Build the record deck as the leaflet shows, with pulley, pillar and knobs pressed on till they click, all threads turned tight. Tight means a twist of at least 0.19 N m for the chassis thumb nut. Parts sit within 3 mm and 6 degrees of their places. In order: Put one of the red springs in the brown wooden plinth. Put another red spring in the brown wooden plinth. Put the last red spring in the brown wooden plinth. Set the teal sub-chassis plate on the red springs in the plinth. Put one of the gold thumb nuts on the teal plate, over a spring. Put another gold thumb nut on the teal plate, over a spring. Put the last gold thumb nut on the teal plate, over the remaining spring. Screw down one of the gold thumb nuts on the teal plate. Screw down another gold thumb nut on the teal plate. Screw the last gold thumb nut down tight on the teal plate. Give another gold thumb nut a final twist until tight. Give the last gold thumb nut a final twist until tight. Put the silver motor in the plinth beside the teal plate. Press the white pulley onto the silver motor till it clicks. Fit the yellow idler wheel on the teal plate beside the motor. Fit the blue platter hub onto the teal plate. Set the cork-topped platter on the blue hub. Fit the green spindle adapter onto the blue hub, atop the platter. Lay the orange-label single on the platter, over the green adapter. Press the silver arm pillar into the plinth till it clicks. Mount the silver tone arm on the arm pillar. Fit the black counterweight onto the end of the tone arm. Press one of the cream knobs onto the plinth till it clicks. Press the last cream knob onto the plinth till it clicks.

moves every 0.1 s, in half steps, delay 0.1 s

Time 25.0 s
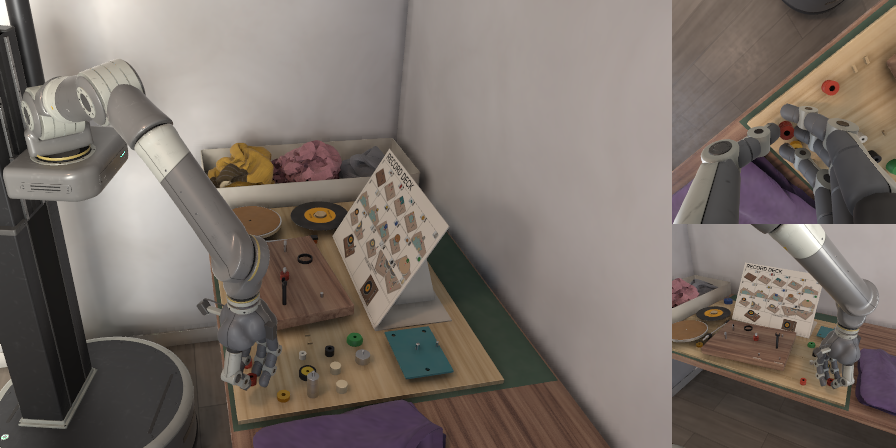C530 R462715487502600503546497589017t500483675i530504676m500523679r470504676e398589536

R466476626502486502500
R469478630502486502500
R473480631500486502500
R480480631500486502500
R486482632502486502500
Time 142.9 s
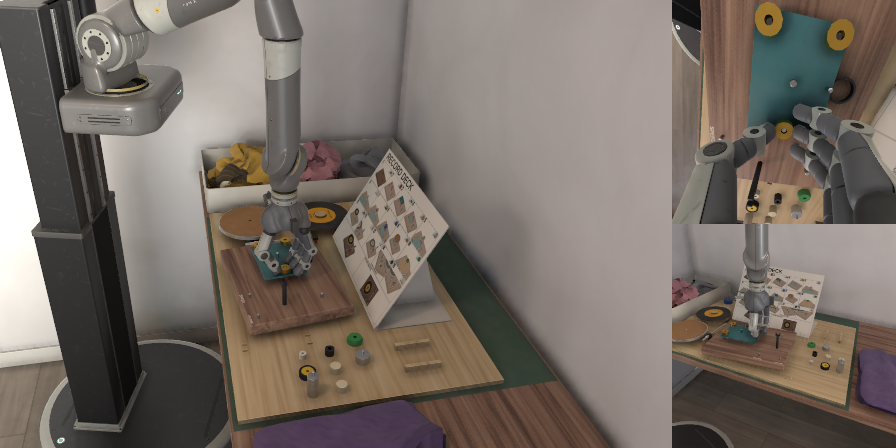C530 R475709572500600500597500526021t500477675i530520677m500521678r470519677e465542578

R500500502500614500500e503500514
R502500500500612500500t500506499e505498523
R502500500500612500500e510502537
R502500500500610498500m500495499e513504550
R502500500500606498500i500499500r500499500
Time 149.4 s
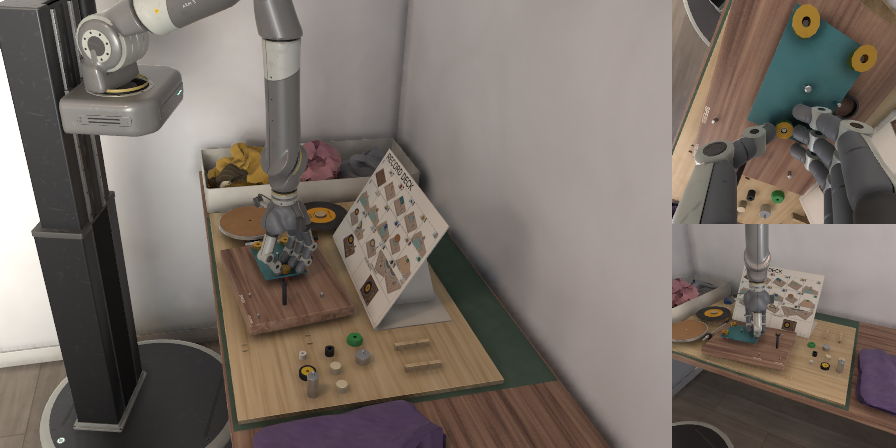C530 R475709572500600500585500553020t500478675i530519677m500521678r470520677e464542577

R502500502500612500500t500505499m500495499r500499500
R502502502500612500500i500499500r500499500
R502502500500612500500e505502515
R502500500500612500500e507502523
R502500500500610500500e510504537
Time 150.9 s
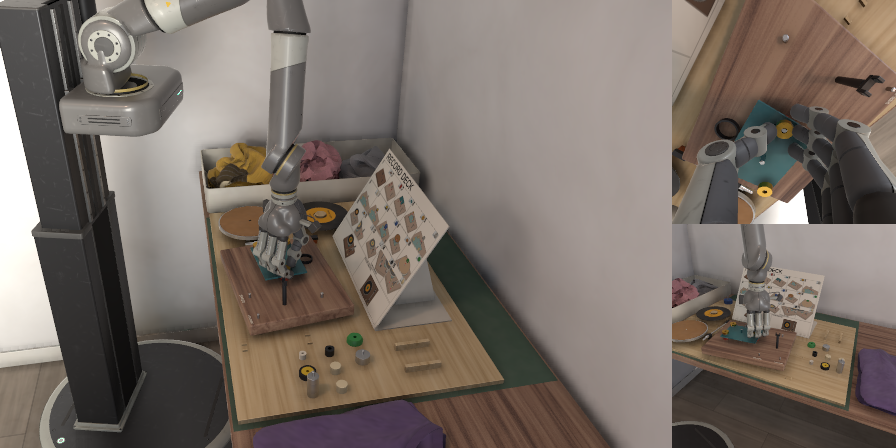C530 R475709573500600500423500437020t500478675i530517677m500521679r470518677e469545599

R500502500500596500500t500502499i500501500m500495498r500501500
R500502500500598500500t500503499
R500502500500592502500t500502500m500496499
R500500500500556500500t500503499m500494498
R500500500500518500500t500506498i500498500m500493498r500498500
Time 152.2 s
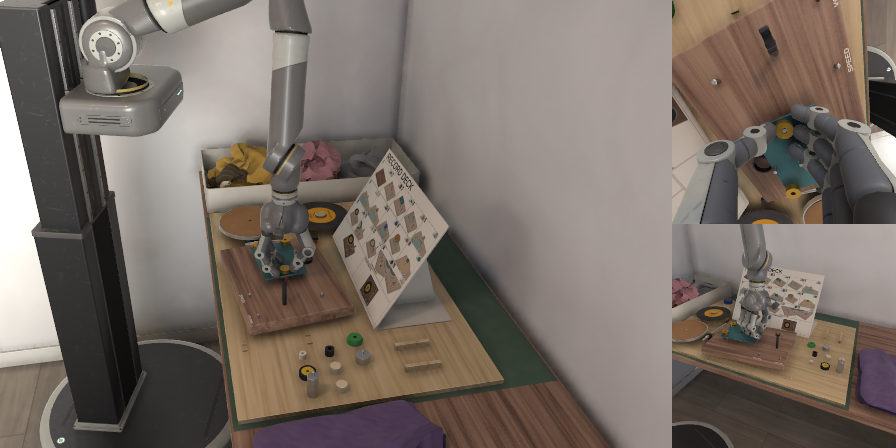C530 R475709573500600500401500512023t500477676i530518677m500523679r470519677e470546602

Rm500502500
Ri500503500r500502500
R500500500500494500500
R500500500500460500500e500498502
R500500500500424500500
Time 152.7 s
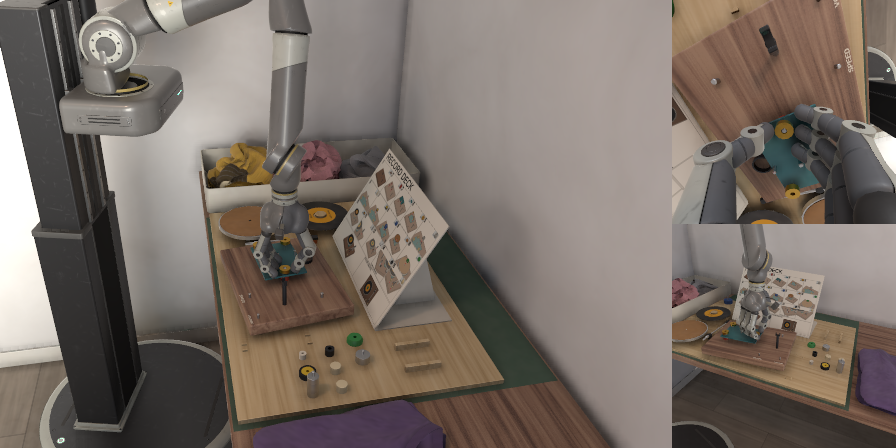C530 R475709573500600500400500506028t500474676i530523677m500525679r470523677e470546602

R500500500500408500500i500501500m500500499r500501500
R500500498500404500500
R500500498500404500500m500499500r500501501
R500500500500404500500i500501501
R500500500500402500500
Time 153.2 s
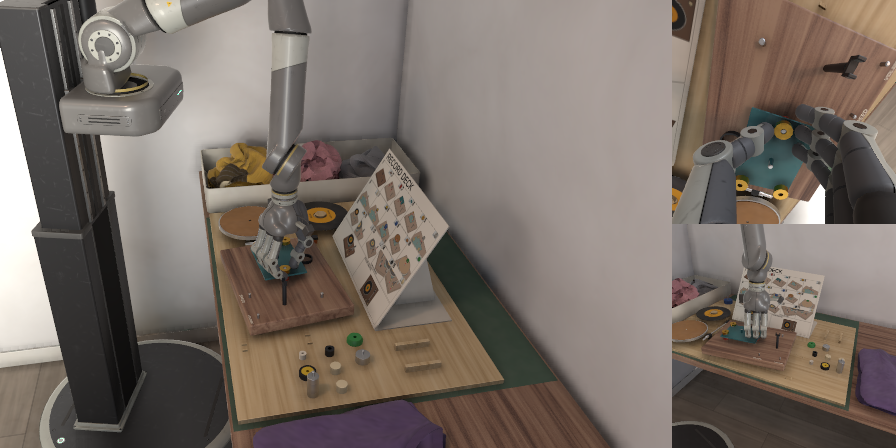C530 R475709572500600500432500427028t500474676i530524677m500525678r470524678e469545598

R500498500500400500500t500499500r500501500
R500498500500400500500
R500500498502402500500
R500500500502402500500e496496472
R500500500500398500500
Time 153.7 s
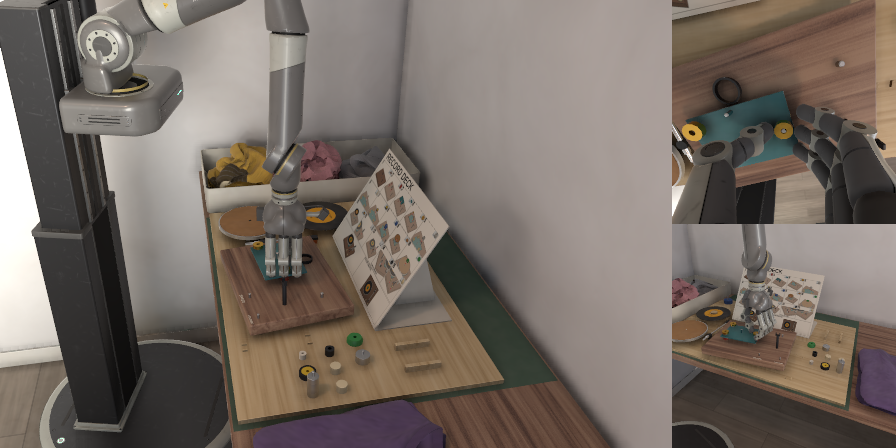C530 R475709572500600500510500400028t500473676i530524678m500524678r470525678e468543591

R500500500500396500500
R500500500500392500500
R500500500500388500500
R500500500500388500500
R500500502500388500500
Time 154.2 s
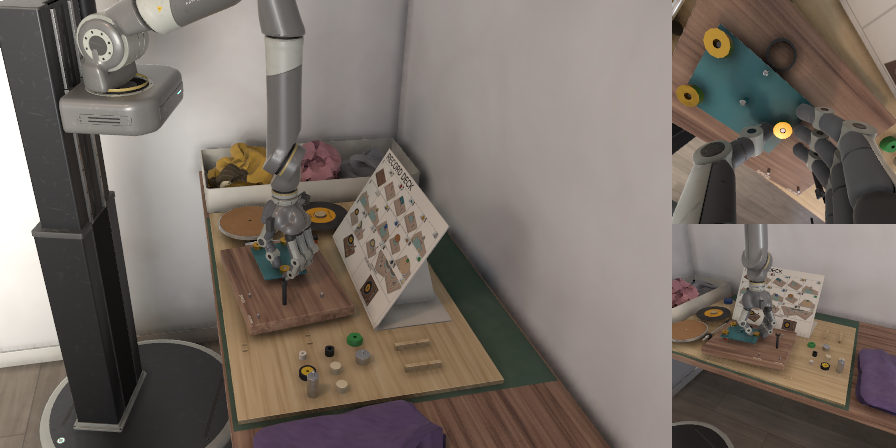C530 R475709572500600500594500466028t500473676i530524678m500524678r470525678e465542579

R498500502500386500500
R498500500500386500500
R500500500500386500500
R500500500500388500500
R500500500500402500500
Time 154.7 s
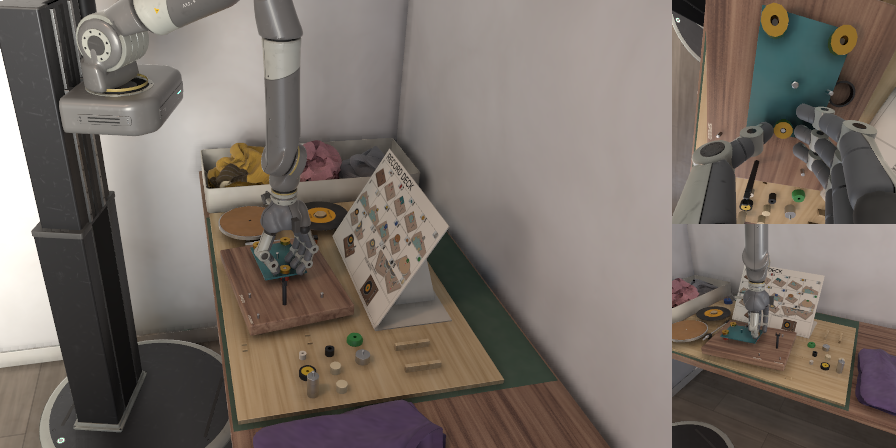C530 R475709573500600500573500568028t500473676i530524678m500524678r470525678e464542576

R498500498500444500500
hold
R500500500
hold
Rt500505500i500495500m500495500r500495500
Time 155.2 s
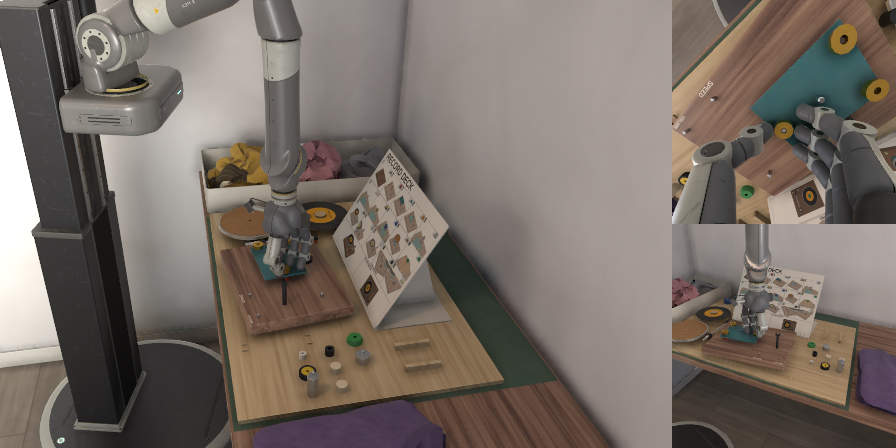C530 R475709573500600500545499589028t500473676i530524678m500524678r470525678e464542576

Rt500503499i500498499m500498499r500499499
Rt500501500i500498500m500498500r500499500
Rt500501500i500499500m500498499r500499500
Rt500504499i500498500m500496499r500498500
Rt500507498i500496499m500495499r500496499
R500500500500514500500t500507498
R500500500500558500500t500507498i500497499m500494498r500497499
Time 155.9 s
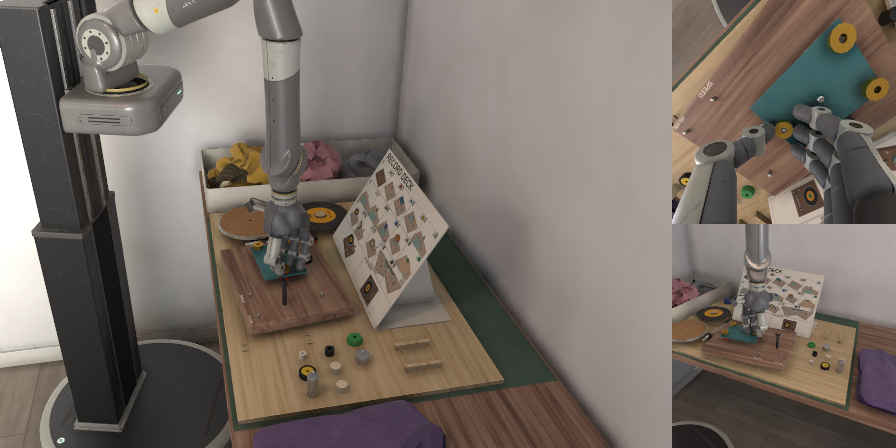C530 R475709572500600500549500587022t500477675i530519677m500522678r470520677e464542576

R500500502500596500500
R500500502500610500500
R500502500500612500500i500499500m500495499r500499500
R500502500500614500500
R502500502500614500500i500499500
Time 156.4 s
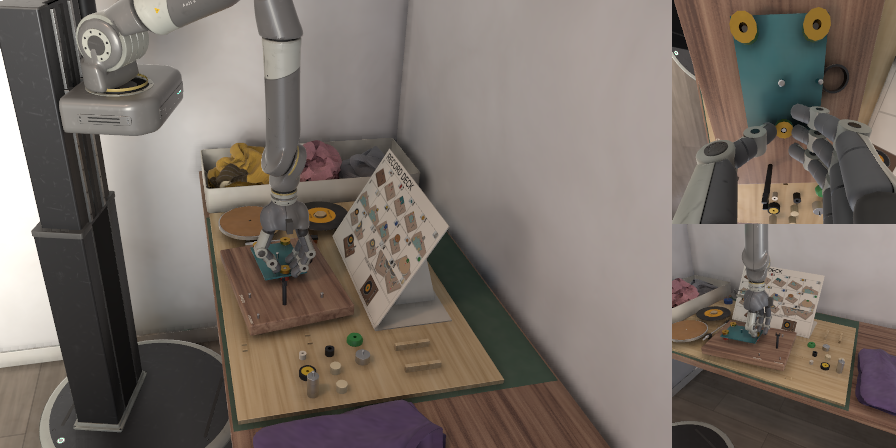C530 R475709572500600500600500505019t500478675i530517677m500521678r470518677e465542577

R502500502500612500500m500494499r500499500e507502523
R502502500502612500500i500499500e509504531
R500502500500610500500t500506499
R500502500500606500500
R502502500500602500500
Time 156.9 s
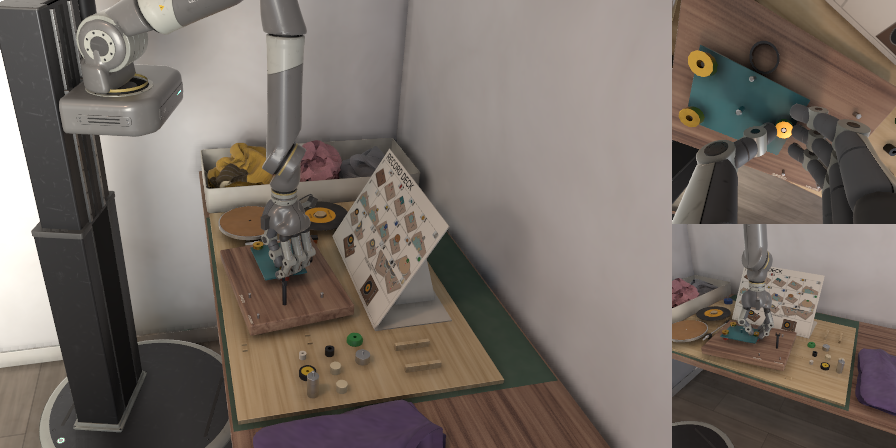C530 R475709573500600500561500421019t500479675i530516677m500521678r470517677e467542586

R502502500500600500500
R502502500500598500500t500503499m500495498
R502502500498598500500t500502500i500501501m500496499r500501501
R502502498498598500500t500501500
R502502498500598500500t500501500i500502500m500496499r500502501
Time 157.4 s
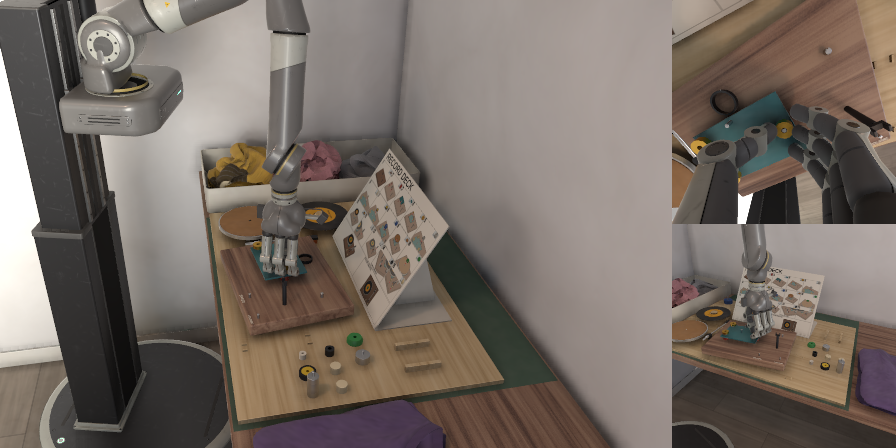C530 R475709573500600500461500408019t500478676i530517678m500521679r470518677e469544597

R500502500500596500500t500500499i500501500m500497499
R500502498500596500500i500501500
R498502500500598500500
R498502500500598500500t500503500m500495499
R500500500500598500500t500506498i500498499m500494498r500498499
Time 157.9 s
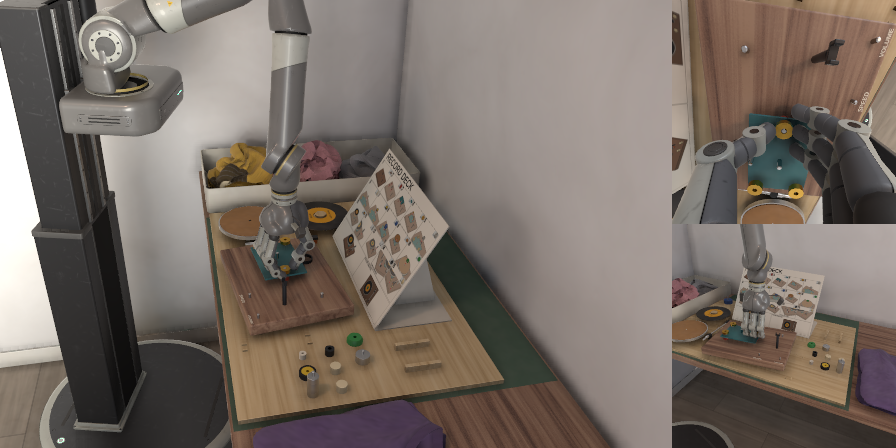C530 R475709572500600500405500468021t500477675i530518678m500522679r470519678e470545601

R500500502500572500500t500508498m500493498r500497499
R500502502500532500500
Ri500498500m500493498
Ri500499500
Rt500504499m500494498
Rt500502499m500497499
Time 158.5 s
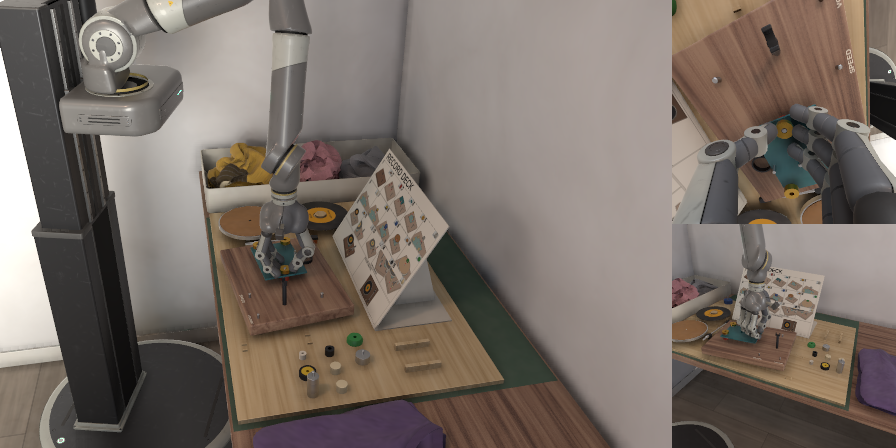C530 R475709573500600500400500510020t500478675i530516677m500522678r470517677e470546602

Rt500499500i500501500m500501500
Rt500498500i500502500m500502500r500502500
Rt500497500i500504500m500503500r500504500
Rt500496500i500505500m500504500r500505500
Rt500496500i500505500m500504500r500505500
Rm500505500
Rt500499500
hold
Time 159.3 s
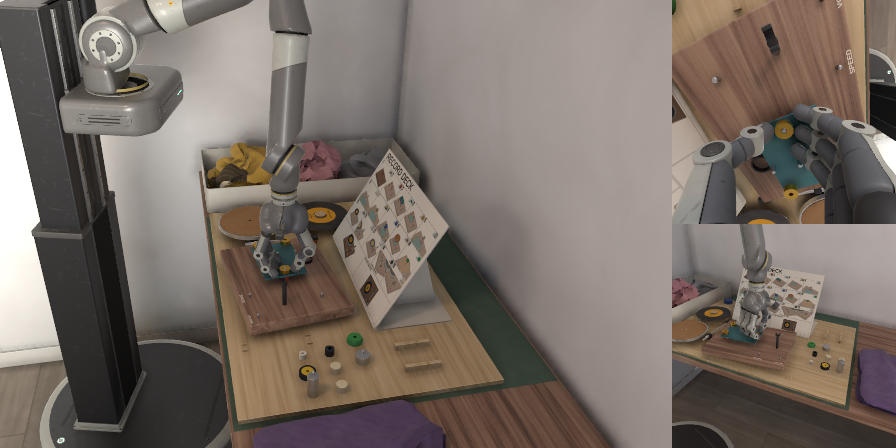C530 R475709573500600500400500509029t500474675i530521677m500526678r470522677e470546602

R500498500m500502501
R500488500
R500472500i500502500m500499500r500501500
R500466502500486500500t500499501i500503501r500502501
R499472506500464502500t500499500i500503501m500498499r500503501
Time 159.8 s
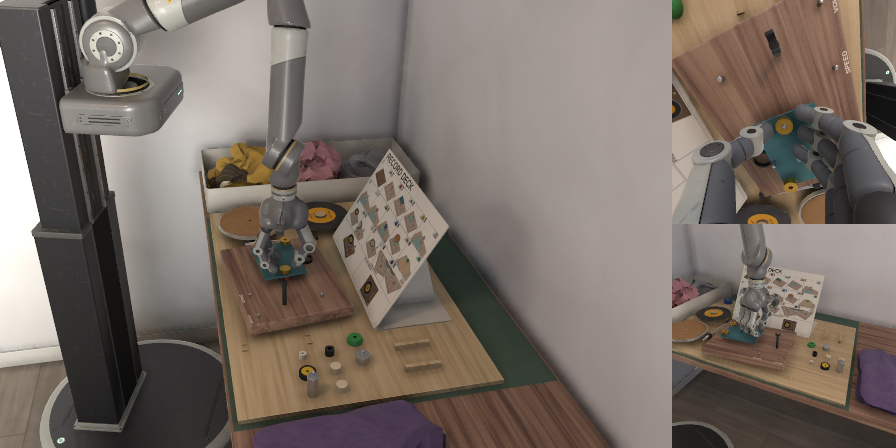C530 R475705573501600500400501508032t500473675i530523677m500528679r470523677e469543603

R498482511500442502500m500498500
R500486516500424500500t500499500i500502500
R498490517500414500500i500501500m500499500
R498492517500410500500
R498494519500408500500
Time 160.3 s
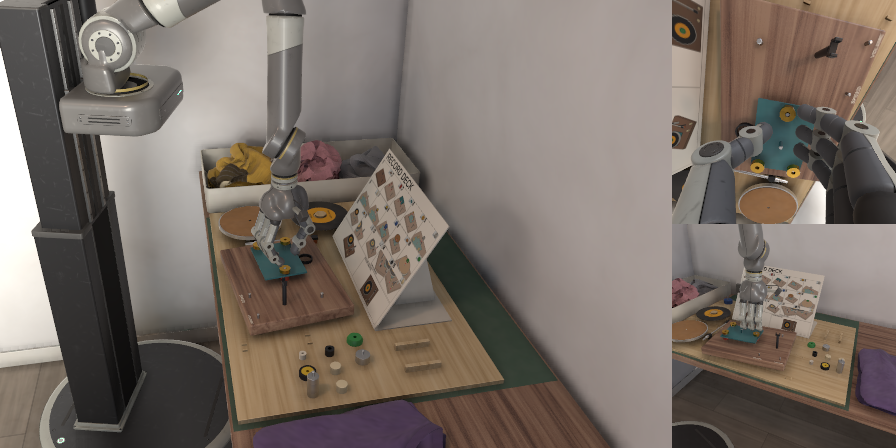C530 R475701577500600500421500438031t500472676i530526678m500526678r470526678e465536599

R500492518500406500500
R500494516500406500500
R498496517500408500500
R500496518502408500500
R500496518502408502500
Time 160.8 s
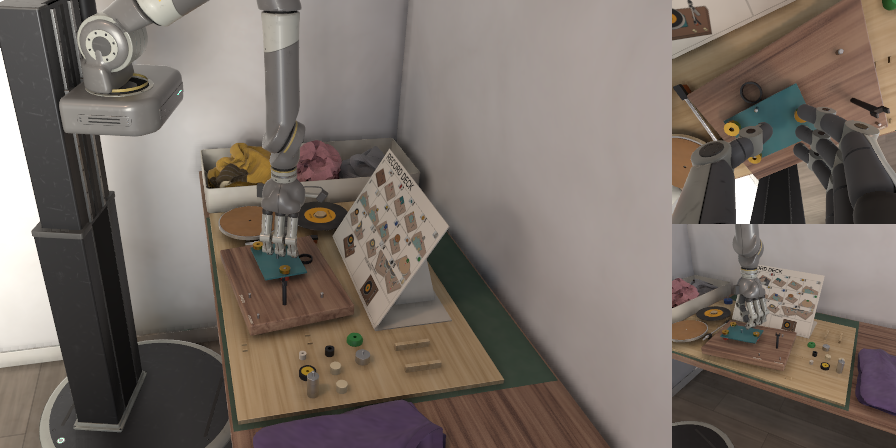C530 R475699582500600500499500400030t500472676i530526678m500526678r470526678e462532591

R498496519500408502500
R498498519500408500500
R498498517500408500500
R500498516500408500500
R500498518500408500500
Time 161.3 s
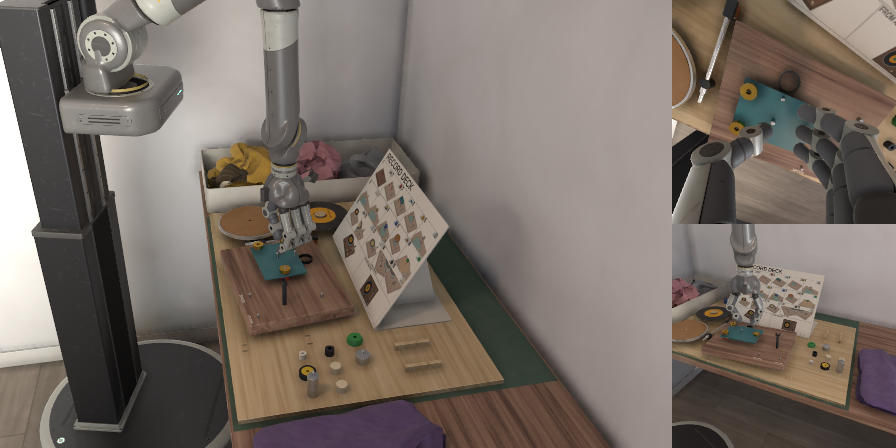C530 R474698586500600500572500430030t500472676i530526678m500526678r470526678e462531591

R498500519500408500500
R498500517500408500500
R500500516500408500500
R500500518500408500500
R498500519500408502500
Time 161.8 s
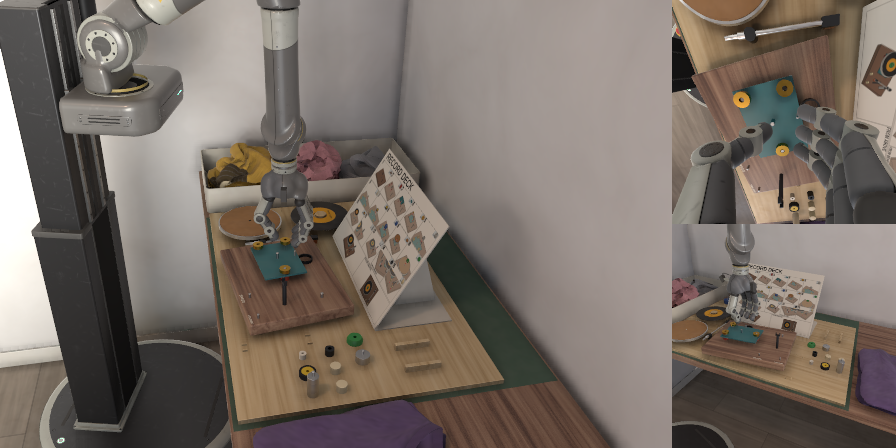C530 R474698591500600500599500513030t500472676i530526678m500526678r470526678e462531593

R498500517500408502500
R500500516500408500500
R500502516500408500500
R498502519500408500500
R498504519500408500500
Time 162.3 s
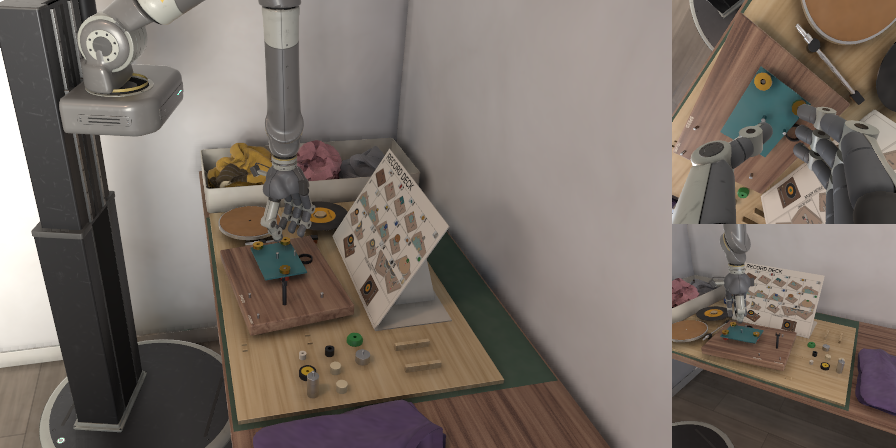C530 R474699596500600500552500585030t500472676i530526678m500526678r470526678e462531596

R498504519500408500500
R500504516500410500500
R500506516500410500500
R500508516500416500500
R499508515500426500500
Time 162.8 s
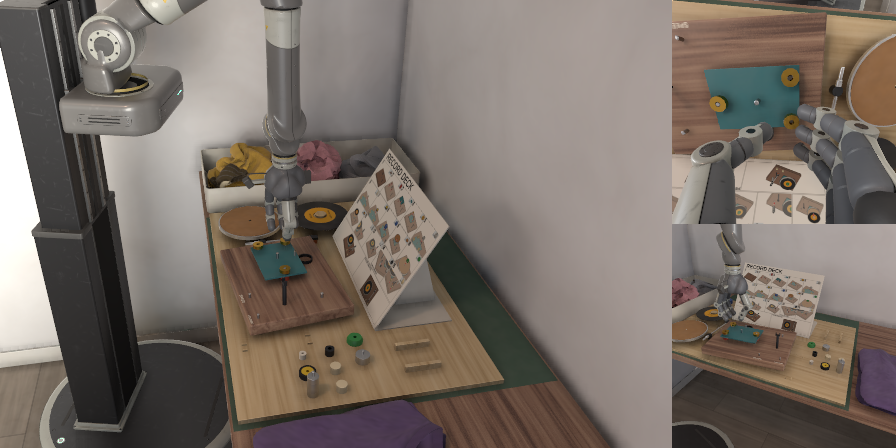C530 R473700601500600500460500592030t500472676i530526678m500526678r470526678e463533601

R501508512500442500500
R500508508500454500500
R499508506500468500500
R501508504500482500500
R500506500500492500500
